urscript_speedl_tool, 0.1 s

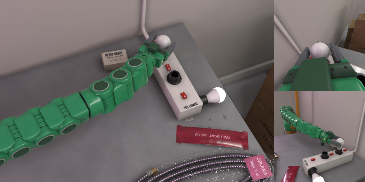R 143 1269 1031, 49 21 84, 86 1 -51, 72. Camera 2169, 3 84 53, 100 -3 0

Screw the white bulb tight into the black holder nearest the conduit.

speedl(in_tool([-0.003, -0.006, 0.001, 0.20, -0.01, -0.06]), a=5)
rq_move(59)
